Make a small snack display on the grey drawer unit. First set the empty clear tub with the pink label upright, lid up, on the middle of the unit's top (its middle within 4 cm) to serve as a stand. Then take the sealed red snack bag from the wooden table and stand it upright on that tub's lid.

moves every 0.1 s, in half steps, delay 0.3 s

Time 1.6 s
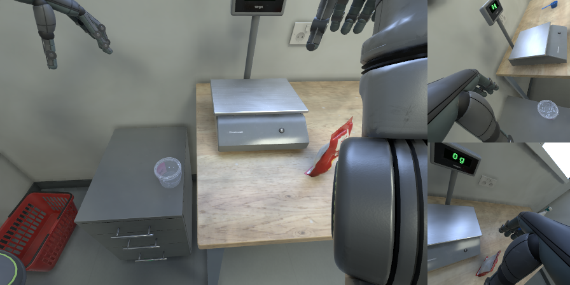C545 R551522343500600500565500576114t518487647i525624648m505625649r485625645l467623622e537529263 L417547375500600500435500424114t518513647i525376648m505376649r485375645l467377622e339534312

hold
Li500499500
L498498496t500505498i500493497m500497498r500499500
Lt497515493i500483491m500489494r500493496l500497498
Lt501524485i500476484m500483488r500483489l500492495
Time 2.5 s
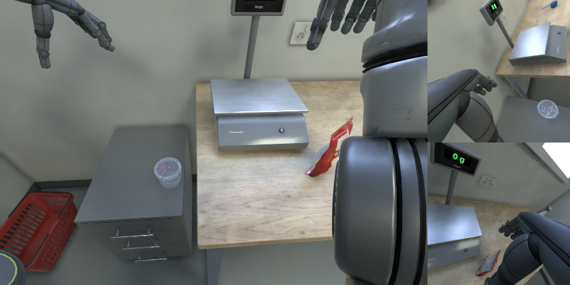C545 R550522343500600500565500576114t518487647i525624648m505625649r485625645l467623622e537528263 L416547375500600500435500424114t517528640i525361642m505365642r485367640l467375621e339534312

Li500499499
hold
L500500496
L500506498
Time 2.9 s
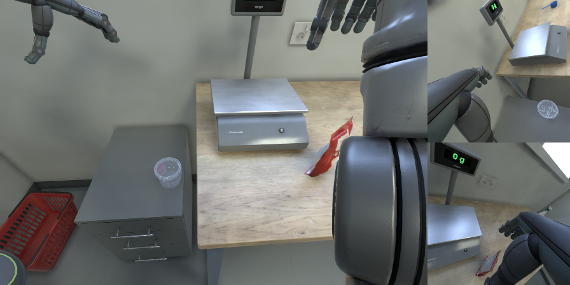C545 R550522343500600500565500576114t518487647i525624648m505625649r485625645l467623622e537528263 L416547375500600500435500424114t518543626i525346626m505347628r485348625l464353601e339534312

L500514502500500502500
L501526506498500504500
L503536510498498504500
L505546513497498506500
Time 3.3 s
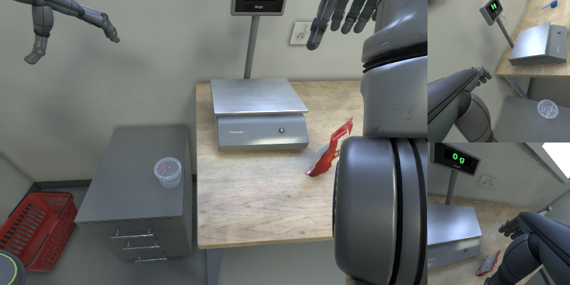C545 R551522343500600500565500576114t518487647i525624648m505625649r485625645l467623622e537528263 L416547375500600500435500424114t518544625i525346625m505345626r485345622l464351600e339534312

L505554515497498506500
L506564517495498508500e507540535
L508574517495498508500e506544541
L510582519495498510500e508548539
